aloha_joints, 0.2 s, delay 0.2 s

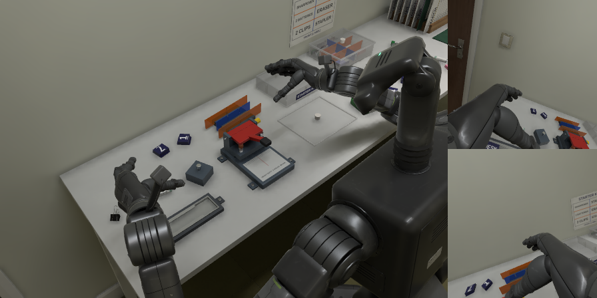R joints 63 40 -37 136 22 -84 106, 531 -110 217, 57 64 -52, 81 -53 25, 96, tips 15 -12 123, 21 106 124, 4 106 125, -13 107 122, -28 104 102. L joints 10 59 52 128 89 -76 65, 410 363 270, 44 -76 -48, -89 -43 -13, 96, tips 15 12 123, 21 -106 124, 4 -106 125, -13 -107 122, -28 -104 102. Torso joints 169. Base. Camera -137 591 869, 58 -44 -69, -64 -77 -5
[0.180, 1.025, 0.908, 2.226, 1.560, -1.323, 1.143, 1.00, 0.015, 0.012, 0.123, 0.021, -0.106, 0.124, 0.004, -0.106, 0.125, -0.013, -0.107, 0.122, -0.028, -0.104, 0.102, 1.099, 0.690, -0.637, 2.365, 0.378, -1.471, 1.852, 1.00, 0.015, -0.012, 0.123, 0.021, 0.106, 0.124, 0.004, 0.106, 0.125, -0.013, 0.107, 0.122, -0.028, 0.104, 0.102, 0.169, 0.000, 0.000, 0.000]

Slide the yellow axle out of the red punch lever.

[0.184, 1.039, 0.894, 2.236, 1.552, -1.314, 1.160, 1.00, 0.015, 0.012, 0.123, 0.021, -0.106, 0.124, 0.004, -0.106, 0.125, -0.013, -0.107, 0.122, -0.028, -0.104, 0.102, 1.086, 0.706, -0.625, 2.362, 0.387, -1.453, 1.851, 1.00, 0.015, -0.012, 0.123, 0.021, 0.106, 0.124, 0.004, 0.106, 0.125, -0.013, 0.107, 0.122, -0.028, 0.104, 0.102, 0.169, -0.027, 0.069, -0.028]
